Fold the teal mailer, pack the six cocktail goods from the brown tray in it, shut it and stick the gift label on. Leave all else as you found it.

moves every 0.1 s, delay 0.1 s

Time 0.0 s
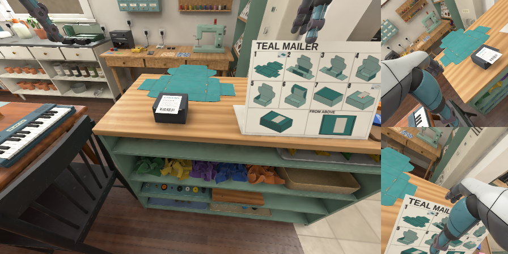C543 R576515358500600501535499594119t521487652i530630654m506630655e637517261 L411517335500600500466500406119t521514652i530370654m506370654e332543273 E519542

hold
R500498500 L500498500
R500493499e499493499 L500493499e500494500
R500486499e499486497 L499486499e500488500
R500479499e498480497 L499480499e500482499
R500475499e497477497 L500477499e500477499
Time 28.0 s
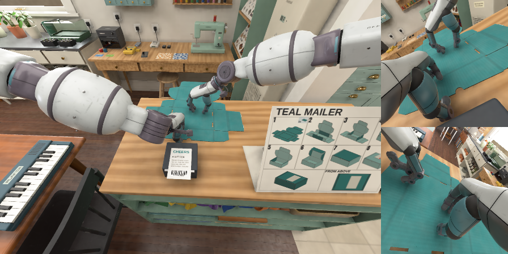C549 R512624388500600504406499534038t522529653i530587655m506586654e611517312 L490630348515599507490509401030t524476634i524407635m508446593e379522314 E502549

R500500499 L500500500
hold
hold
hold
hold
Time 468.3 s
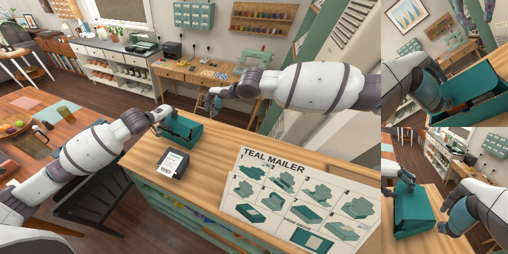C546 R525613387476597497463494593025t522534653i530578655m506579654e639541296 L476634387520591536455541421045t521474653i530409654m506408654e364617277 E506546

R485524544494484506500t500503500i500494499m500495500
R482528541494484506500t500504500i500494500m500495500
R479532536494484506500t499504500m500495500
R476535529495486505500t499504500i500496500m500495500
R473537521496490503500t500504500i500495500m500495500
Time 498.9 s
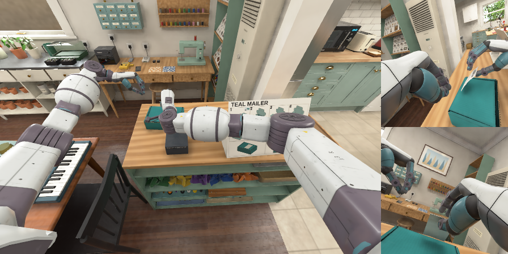C546 R466621420482564575509426566016t522540653i533576655m509575655e580586323 L430617435550586491426537444000t521446651i532438654m507439653e384592318 E506546

R499505498 L508502501
R499506497t499499500 L516505501
R500508493 L524508501501500501500
R500510490 L528510501502500502500
R500511488e502505498 L530510501503501502500
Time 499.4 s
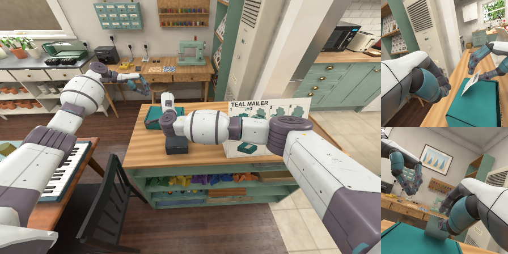C546 R466624418482564575509426566017t521539653i533576655m509575655e580588322 L437620435549587492426537444000t521446651i532438654m507439653e386594318 E506546

R500512488e501505498 L530510501504501502500
R499513489e501507497 L530512501504500502500
R499514490e500508496 L531514500503500502500
R499514492e500508496 L530515500503500502500
R500515493t501501500e499508496 L529514500504501502500
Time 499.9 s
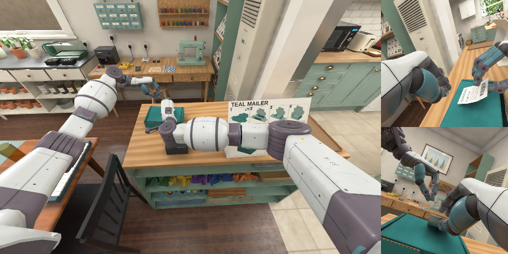C546 R465631412482564575509426566017t521539653i533576655m509575655e581592321 L453626435546589496424537447000t521446651i532438654m507439653e390600317 E506546

R500516494e499508496 L528517499504501503500
R499514495 L526516498503500502500
R499513496 L521514498502500502500
R500513497 L517514498502500501500
R500507499 L514512499
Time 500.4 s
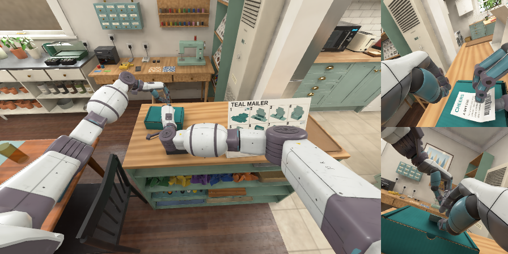C546 R465639410482564575509426566016t522539653i533576655m509575655e580597319 L466634435542591501421537450000t521446651i532438654m507439653e395606317 E506546

L511510499
R500500500 L506505500
Rt500499500
Rt499499500
hold
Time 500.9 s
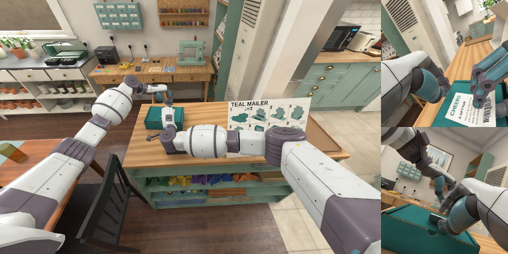C546 R465640409482564575509426566016t522539653i533576655m509575655e580598318 L470638434542591502422537450000t521446651i532438654m507439653e397608316 E506546

hold
hold
R500500502
hold
R500500502
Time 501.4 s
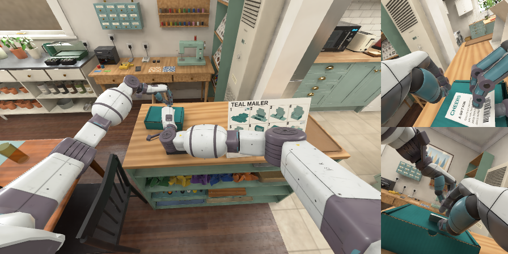C546 R465640410482564575509426566017t521539653i533576655m509575655e580598318 L470638434542591502422538450000t521446651i532438654m507439653e397608316 E506546

R500500502t500501500
hold
R500500501
hold
Rt500499500
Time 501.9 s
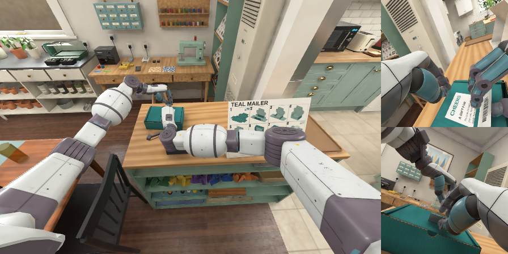C546 R465640411482564575509426566016t521540653i533576655m509575655e579598318 L470638434542591502422537450000t521446651i532438654m507439653e397608316 E506546

hold
hold
R500498500
R500495499t500499500
R500493499e502494503
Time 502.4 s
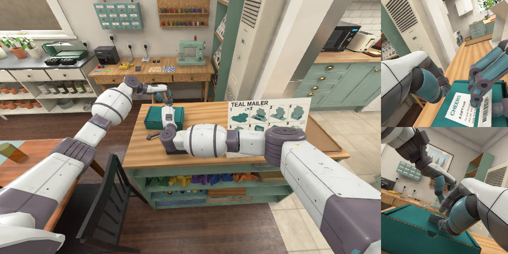C546 R465639410482564575509426566017t521539653i533576655m509575655e579598318 L470638434542591502422537450000t521446651i532438654m507439653e397608316 E506546

R500493499
R500494500
R500494501
R500493502
R500493502
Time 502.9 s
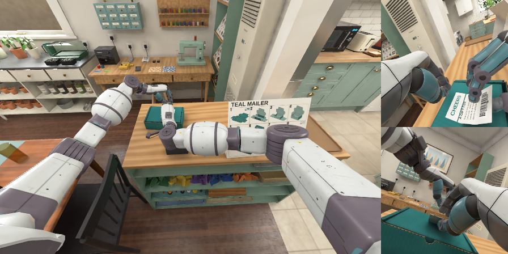C546 R465635410482564575509426566017t521539653i533576655m509575655e580595319 L470638434542591502422538450000t521446651i532438654m507439653e397608316 E506546

hold
Rt500501500
hold
hold
R500487507e501490504 L500498503
R500475514e501484507 L500497507
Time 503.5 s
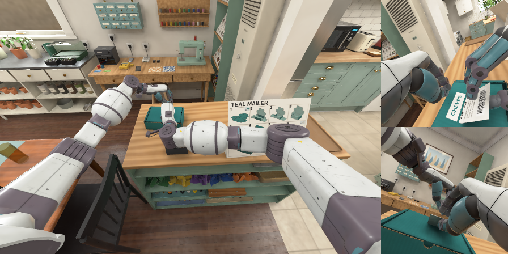C546 R465634411482564575509426566017t521539653i533576655m509575655e580595319 L470638434542591502422538450000t521446651i532438654m507439653e397608316 E506546

R501473516t501501500e501483507 L501496509
R501484513e500489505 L501498508
R501486514e499491504 L501498508
R500487514e498492504 L500495509
R500492511e498494502 L500496509
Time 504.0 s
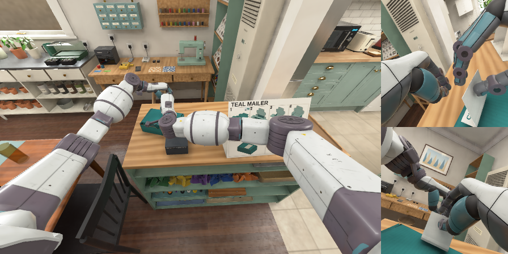C546 R465624418482564575509426566016t522539653i533576655m509575655e580588323 L470636438542591501422537451000t521446651i532438654m507439653e400605320 E506546

R501499506 L500498508
R501499505 L500497506
R501500504
hold
hold
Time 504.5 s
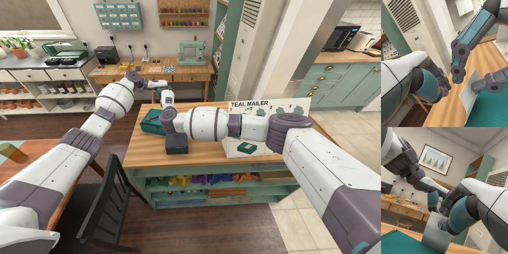C546 R466622422482564575509426566016t522539653i533576655m509575655e579587323 L470635442542591502422537451000t521446651i532438654m507439653e403603323 E506546

hold
hold
hold
R500495501t499500500 L499499500
R500490500 L498498501
R500487500 L497496501
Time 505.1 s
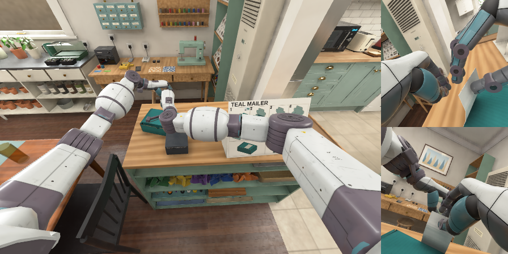C546 R466621422482564575509426566016t522539653i533576655m509575655e579587323 L470635442542591502422537450000t521446651i532438654m507439653e403603322 E506546

R500490499 L497497500500501500500
R498493497500503500500t500499500e497496503 L496500496498503501500
R497497494500505500500 L494502492496506501500
R496499492500507500500 L493503490496508501500
R497500491500507500500 L493501490496508501500
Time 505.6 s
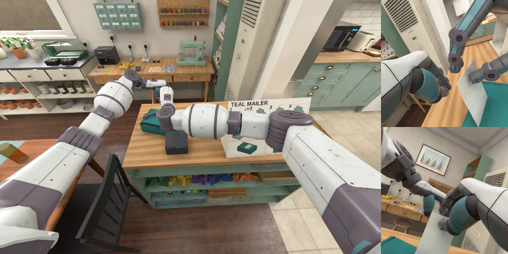C546 R465617421485564575512426566017t521539653i533576655m509575655e578585324 L468634440541591497419535453000t521446651i532438654m507439653e402601323 E506546

R497499491500507500500 L494501490495508501500
R498499491500507500500 L494502490495508501500
R498500492500507500500 L495502490495508501500
R497501493500507499500t501501500e487502501 L494502491496508501500
R498501495 L496502494497505501500
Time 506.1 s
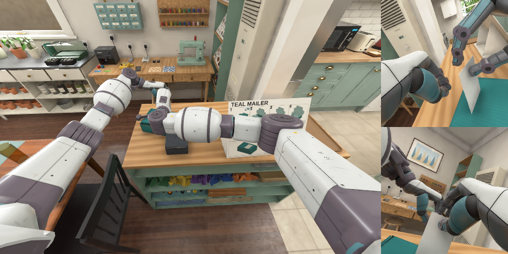C546 R464616416494564576520426564017t521539653i533576655m509575655e573588324 L465635434539591485412531463000t521446651i532438654m507439653e404597327 E506546

hold
L500500500
hold
R500499500
hold
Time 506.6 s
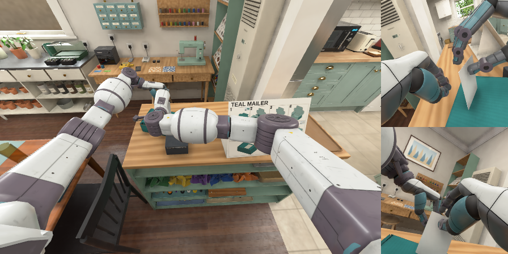C546 R464617415497564577522426563016t522539653i533576655m509575655e570588325 L463635433537591481411529466000t521446651i532438654m507439653e406595328 E506546

hold
R500501500504497499500
R501501499507494498500t500499500
R502502499509493498500
R502501499509493498500
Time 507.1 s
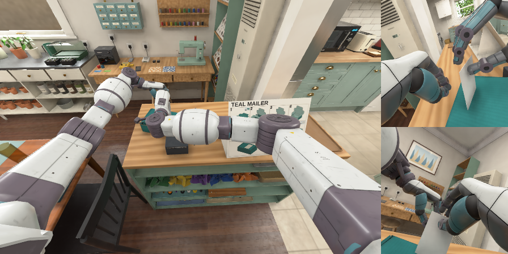C546 R464617415495560579518422560016t522539653i533576655m509575655e572588324 L463636433537591481411529466000t521446651i532438654m507439653e406595328 E506546

R501503499509493498500e509497499
R500503499508494497500
R501503500508494497500
R501504500507494497500
R501503500
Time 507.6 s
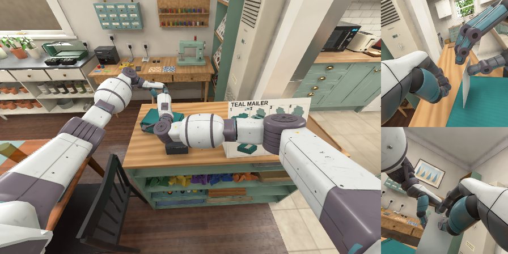C546 R464617415488548587507413549017t522538653i533576655m509575655e577588324 L463636433537591481411529466000t521446651i532438654m507439653e406595328 E506546

hold
Rt499501500
hold
hold
R502500502501499500500
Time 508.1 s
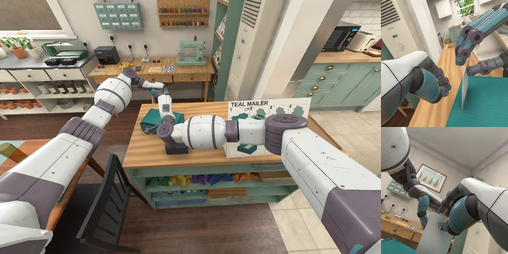C546 R464618415486545588505411546016t521539653i533576655m509575655e578588324 L463636433537591481411529466000t521446651i532438654m507439653e406595328 E506546

R503500505
R504500507500499500500
R503500506t501500500
R502501503
R501502500
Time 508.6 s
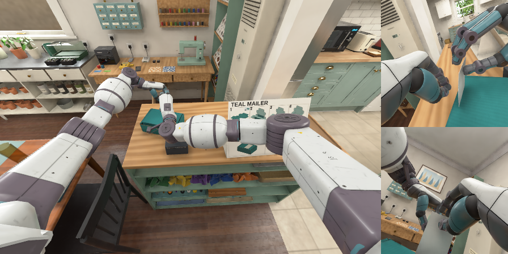C546 R465618417485545588504411546016t521539653i533576655m509575655e579587323 L463636433537591481411529466000t521446651i532438654m507439653e406595328 E506546

R500503499t500499500
R500503498
R499503496e500498501
R498502493
R497501492
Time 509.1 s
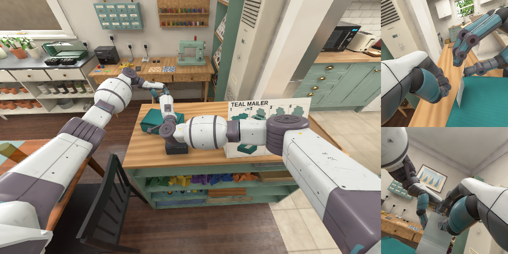C546 R465619416485545588504411546017t521539653i533576655m509575655e579588323 L463636433537591481411529466000t521446651i532438654m507439653e406595328 E506546

R498502490
R498503489
R497505488
R496508488499499500500
R496509487498499500500e500503499
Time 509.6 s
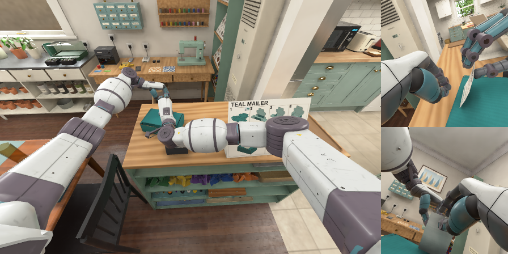C546 R464620411485545588504411546017t521538653i533576655m509575655e579590322 L463635433537591481411529466000t521446651i532438654m507439653e406595328 E506546

R498510488497500500500e500503499
R498510490496500501500e499504498
R498511491495500501500t500501500
R498509493495500501500
R499507496
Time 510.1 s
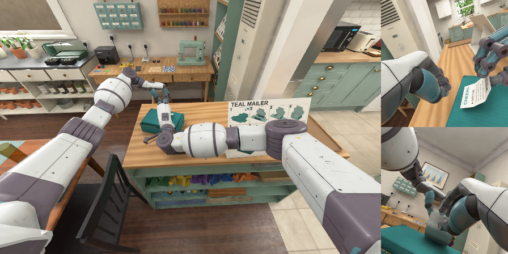C546 R462626405484550585505414551017t521539653i533576655m509575655e579592321 L463635433537591481411529466000t521446651i532438654m507439653e406595328 E506546

hold
hold
hold
hold
hold
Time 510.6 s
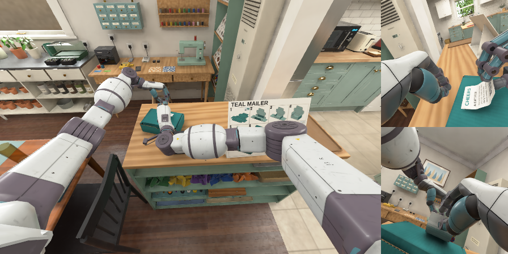C546 R462628404484552584505415553016t521539653i533576655m509575655e579593321 L463636433537591481411529466000t521446651i532438654m507439653e406595328 E506546

R500504498498500501500 L506502493
R499508497496500501500 L512504487e489512489
R499510496496500501500 L513507482
R499508496496500501500t500499500 L510506481
R499509495495500501500 L507508482
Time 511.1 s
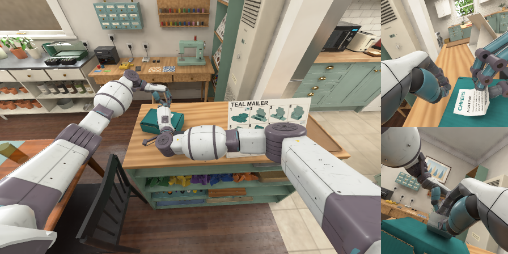C546 R462631403483555581506418557016t521539653i533576655m509575655e579594320 L468637427537591481410529466000t521446651i532438654m507439653e402599324 E506546

R499508496495500501500e500501500 L504509486
R499507496496500501500e499500500 L502509491
R499506497e499501500 L501508495
R499504498499500500500 L500507497
R499502499499500500500t500500499 L499506498
